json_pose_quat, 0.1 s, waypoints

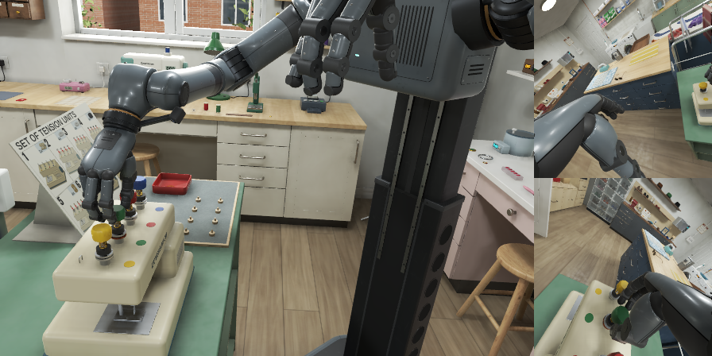R 659 -126 253, 0 0 -100, 81 59 0, 35, tips 17 20 124, 26 72 125, 6 72 125, -13 40 64. L 548 257 542, 0 0 -100, -100 0 0, 96, tips 17 13 122, 29 -106 123, 6 -107 125, -18 -107 121. Camera 858 515 597, -59 -70 -40, -78 62 6
{"right": {"position": [0.659, -0.126, 0.253], "rotation": [0.000, 0.454, 0.891, 0.000], "gripper": 0.035, "thumb": [0.017, 0.020, 0.124], "index": [0.026, 0.072, 0.125], "middle": [0.006, 0.072, 0.125], "ring": [-0.013, 0.040, 0.064]}, "left": {"position": [0.548, 0.257, 0.542], "rotation": [0.000, 0.707, -0.707, 0.000], "gripper": 0.096, "thumb": [0.017, 0.013, 0.122], "index": [0.029, -0.106, 0.123], "middle": [0.006, -0.107, 0.125], "ring": [-0.018, -0.107, 0.121]}}

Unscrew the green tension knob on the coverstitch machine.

{"right": {"position": [0.660, -0.125, 0.251], "rotation": [-0.002, 0.737, 0.676, 0.001], "gripper": 0.036, "thumb": [0.016, 0.021, 0.124], "ring": [-0.013, 0.040, 0.065]}, "left": {"position": [0.548, 0.258, 0.542], "rotation": [0.000, 0.706, -0.709, 0.000]}}
